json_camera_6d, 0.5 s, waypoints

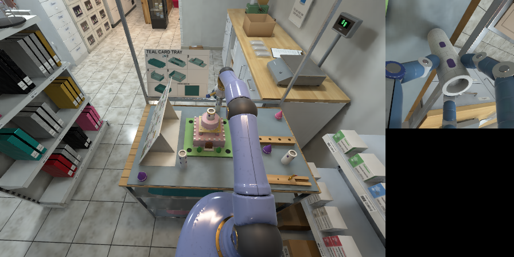R 170 -188 986, 3 28 96, 6 -96 28, 33, tips 0 -24 146, 21 12 146, -22 12 146. Base. Camera 758, 0 -64 -77
{"arm": {"position": [0.170, -0.188, 0.986], "rotation": [-0.998, -0.048, 0.045, 0.059, -0.958, 0.281], "gripper": 0.033, "thumb": [0.000, -0.024, 0.146], "index": [0.021, 0.012, 0.146], "middle": [-0.022, 0.012, 0.146]}, "base": [0.000, 0.000, 0.000]}

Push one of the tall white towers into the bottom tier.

{"arm": {"position": [0.110, -0.206, 0.949], "rotation": [-0.998, -0.043, 0.044, 0.054, -0.958, 0.282], "gripper": 0.019, "thumb": [0.000, -0.012, 0.141], "index": [0.005, 0.003, 0.138], "middle": [-0.006, 0.003, 0.139]}, "base": [0.000, 0.000, 0.000]}
